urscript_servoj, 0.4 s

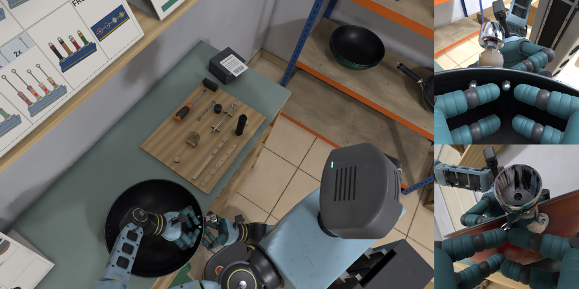R joints -29 -6 -42 88 139 -39 -54, 262 193 62, 53 79 32, 84 -44 -32, 0, tips 19 -7 109, 19 9 109, -19 1 108, -19 -9 119. L joints 91 76 -125 114 -43 66 161, 269 193 62, -45 -69 -57, -85 52 5, 12, tips 19 14 109, 19 -14 109, -19 -14 109, -19 14 109. Torso joints 726. Base. Camera 105 348 1090, 32 -34 -88, -60 -80 9
servoj([-0.5072, -0.1072, -0.7340, 1.5298, 2.4257, -0.6882, -0.9488]) # right
rq_move(255) # right
set_thumb([0.019, -0.007, 0.109]) # right
set_index([0.019, 0.009, 0.109]) # right
set_middle([-0.019, 0.001, 0.108]) # right
set_ring([-0.019, -0.009, 0.119]) # right
servoj([1.5899, 1.3286, -2.1839, 1.9953, -0.7447, 1.1518, 2.8136]) # left
rq_move(227) # left
set_thumb([0.019, 0.014, 0.109]) # left
set_index([0.019, -0.014, 0.109]) # left
set_middle([-0.019, -0.014, 0.109]) # left
set_ring([-0.019, 0.014, 0.109]) # left
set_torso([0.726])
set_base([0.000, 0.000, 0.0000])

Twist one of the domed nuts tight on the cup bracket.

servoj([-0.5065, -0.1090, -0.7341, 1.5283, 2.4262, -0.6890, -0.9493]) # right
set_thumb([0.019, -0.004, 0.107]) # right
set_index([0.019, 0.006, 0.107]) # right
set_middle([-0.019, 0.000, 0.107]) # right
set_ring([-0.019, -0.007, 0.119]) # right
servoj([1.5997, 1.3196, -2.1910, 1.9971, -0.7561, 1.1632, 2.9215]) # left
set_thumb([0.019, 0.015, 0.109]) # left
set_index([0.019, -0.014, 0.110]) # left
set_middle([-0.019, -0.013, 0.109]) # left
set_ring([-0.019, 0.013, 0.109]) # left
set_base([0.000, 0.000, -0.0001])
